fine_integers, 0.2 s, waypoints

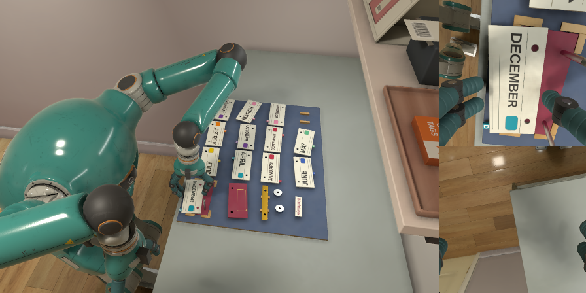R 371 -346 1073, 0 0 -100, 0 100 0, 126, tips 0 -75 146, 12 74 147, -12 74 147. L 338 52 857, 1 0 -100, 98 21 1, 57, tips 0 38 145, 12 -36 146, -12 -37 146. Base. Camera 615 -611 1754, -19 68 -70, 96 27 0
37103,-34550,107263,4,31413,3,12610,0,-7487,14559,1151,7362,14675,-1152,7362,14675,33755,5159,85669,19708,24366,101,5705,0,3768,14528,1152,-3644,14647,-1152,-3650,14643,0,0,0

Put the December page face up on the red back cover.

37104,-34557,107263,10,31413,-1,12610,0,-7487,14560,1151,7360,14675,-1152,7361,14675,33718,5252,84869,19739,24405,-10,4800,0,3268,14528,1151,-3144,14647,-1152,-3150,14643,-7,13,1
